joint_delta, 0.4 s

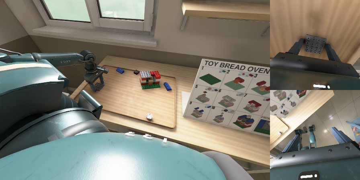R joints -21 137 35 106 -47 83 -143, 396 -264 329, 0 0 -100, 0 -100 0, 110. L joints 106 102 -124 102 -97 73 -70, 293 543 20, -1 0 -100, -95 -31 1, 77. Torso joints 369. Base. Head 40 48. Camera 90 51 496, 52 43 -74, 64 -77 0

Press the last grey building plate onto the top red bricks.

L500500500500500500500477
